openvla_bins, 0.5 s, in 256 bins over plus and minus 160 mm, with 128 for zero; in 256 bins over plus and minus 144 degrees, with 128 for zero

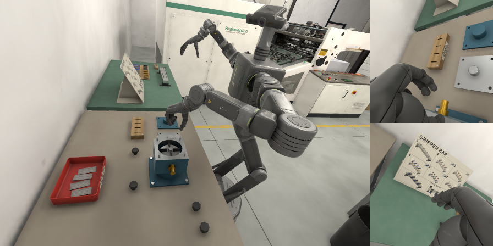R 36 -488 1268, -13 83 54, -99 -12 -5, 96, tips 15 -12 123, 21 106 124, 4 106 125, -13 107 122, -28 104 102. L -38 10 792, -14 84 53, 78 42 -47, 41, tips 15 -19 124, 24 -74 125, 6 -75 125, -10 -40 66, -21 -39 59. Base. Camera 641, 13 -83 -54

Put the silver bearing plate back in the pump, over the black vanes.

128 128 128 128 128 128 255 128 128 128 128 128 128 128 128 128 128 128 128 128 128 128 108 137 223 132 104 112 110 128 128 128 128 128 128 128 128 128 128 128 128 128 128 128 128 128 128
